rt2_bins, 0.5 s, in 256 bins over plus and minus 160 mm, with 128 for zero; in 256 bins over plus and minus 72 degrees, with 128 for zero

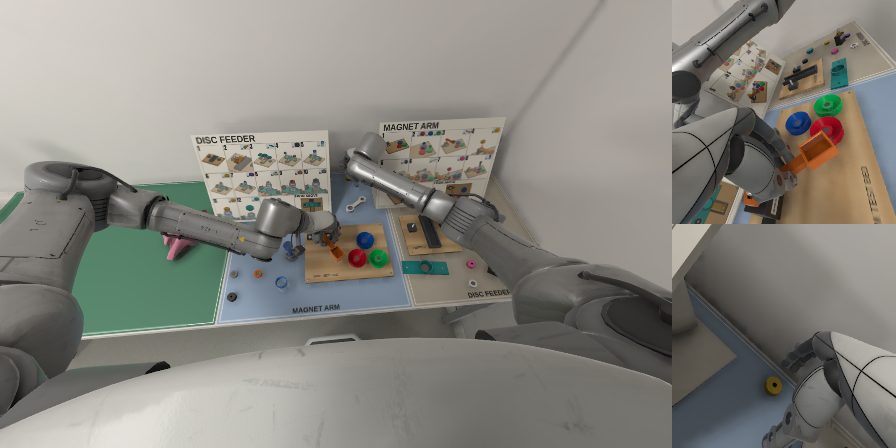R 767 -123 50, 0 0 -100, 99 17 0, 89, tips 10 -2 134, 25 103 136, 7 104 135, -11 44 71. L 464 -11 71, -3 -8 -100, -48 88 -6, 9, tips 16 -38 134, 25 -63 135, 7 -63 135, -11 -47 60. Base. Head -5 57. Camera 127 -6 693, 54 -5 -84, -9 -100 0

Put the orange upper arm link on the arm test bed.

0 128 128 128 128 128 128 36 128 128 128 128 128 128 128 128 128 128 128 128 128 128 124 128 127 128 255 128 128 128 128 128 128 128 128 128 128 128 128 128 128 128 128 128
